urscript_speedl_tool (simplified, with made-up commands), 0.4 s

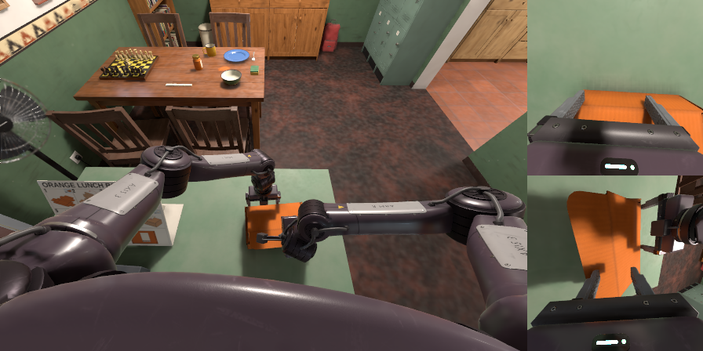R 77 662 223, -3 89 45, -7 -45 89, 56. L -2 776 385, 0 100 5, 100 0 7, 110. Base. Camera 850, 0 83 56, 100 0 0

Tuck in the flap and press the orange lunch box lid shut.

right: speedl(in_tool([0.000, 0.000, 0.000, 0.00, 0.00, 0.00]), a=5)
right: rq_move(125)
left: speedl(in_tool([-0.029, -0.002, 0.004, 0.00, 0.00, 0.00]), a=5)
left: rq_move(0)
set_base([0.000, 0.000, 0.000])
